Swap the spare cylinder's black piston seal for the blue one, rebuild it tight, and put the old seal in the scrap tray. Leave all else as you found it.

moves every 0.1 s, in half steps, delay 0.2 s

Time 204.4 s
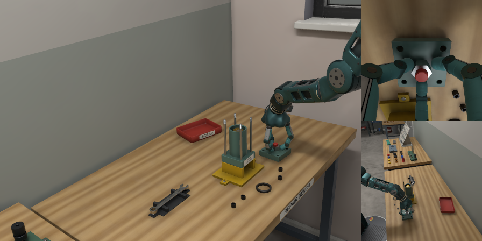C525 R576678562500600500525500403029t500479652i521512652m479512652e607590492

Rt500499500i496498500m504498500
Ri500500501m504498500
Ri501500500m504498500
Rt500510496i490494495m509495496
Rt500525488i473484482m525485482
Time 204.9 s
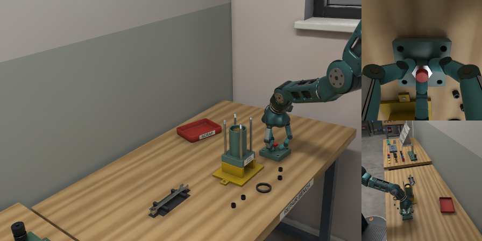C525 R576678562500600500525500403024t500479653i518511653m484509653e607590492

Rt500531482i466480473m533481473
Rt500529483i467481475m532482475
hold
R502498499
hold
R502488499t500530482i466480473m533481473
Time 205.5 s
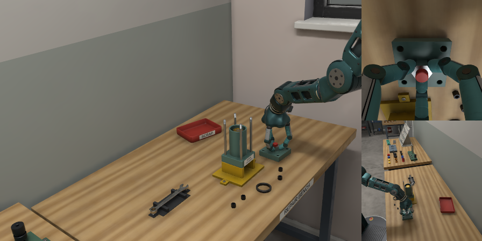C525 R576678562500600500525500403019t500482652i516509652m485509651e607591492

R502472499t500533478i462479467m536479467
R499444503501498502500t500536475i459477462m539477462
R495414504t500537473i458476459m541477459
R496390500501498502500m541477460
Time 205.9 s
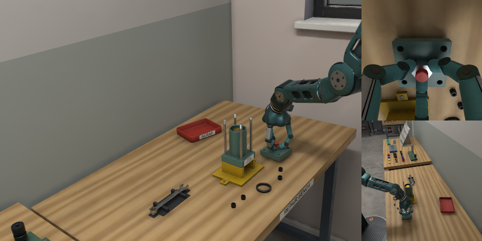C525 R577676561501600499525499403019t500482652i516509652m485508651e608591490

R490382495500496500500i458476460
R484384493500496500500
R480390488500496500500
R474394484
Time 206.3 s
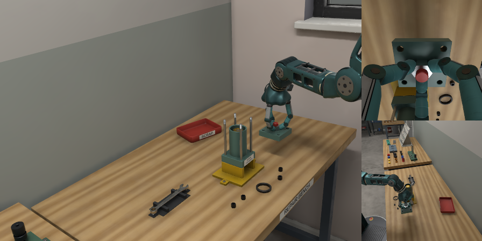C525 R575654561500600500528500404019t500482652i516509651m485508651e611594485

R468396478500498500500
R459404471500496500500
R444414462
R432430454500498500500
